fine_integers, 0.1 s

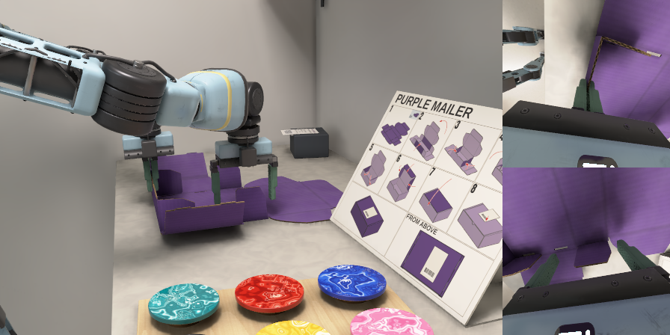R 567 -93 56, -1 1 -100, 100 -8 -1, 109. L 399 82 56, 1 -2 -100, 100 -10 1, 2. Base. Camera 242 -1061 397, 32 91 -26, 94 -34 -4
56690,-9327,5615,-22973,-21283,26,10922,39932,8155,5589,23149,20959,-41,239,0,0,0

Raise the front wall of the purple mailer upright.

56734,-9346,5372,-23072,-21289,-33,10922,39876,8154,5189,23243,21004,39,31,0,4,0
